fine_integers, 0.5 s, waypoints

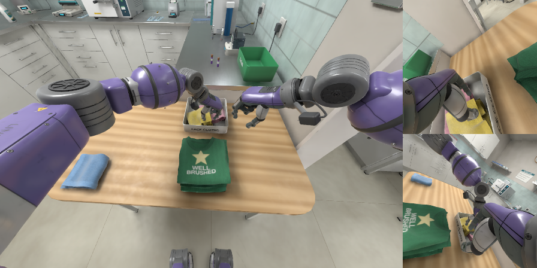R 456 -129 1008, 11 13 -98, 63 76 18, 20, tips 15 23 125, 15 71 125, 6 43 74, -10 40 66. L 603 -40 870, 11 14 -98, -26 96 11, 21, tips 15 -22 124, 15 -72 126, 6 -44 74, -10 -40 66. Base. Head 0 52. Camera 160 0 1310, 62 0 -78, 0 -100 0
45578,-12933,100826,10481,28864,2546,1985,1498,2251,12454,1489,7138,12511,621,4334,7421,-1030,4039,6603,60299,-4022,87002,-3820,29888,1855,2146,1486,-2163,12438,1523,-7244,12568,599,-4374,7435,-987,-4007,6594,0,0,0,-17,9019

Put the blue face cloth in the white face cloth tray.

45588,-12921,100815,10481,28864,2543,1988,1513,2270,12429,1470,7157,12511,610,4333,7430,-1030,3971,6626,57271,728,97842,-3819,29858,1844,2164,1497,-2188,12433,1509,-7262,12567,577,-4304,7384,-987,-4014,6539,-37,75,0,-13,9017
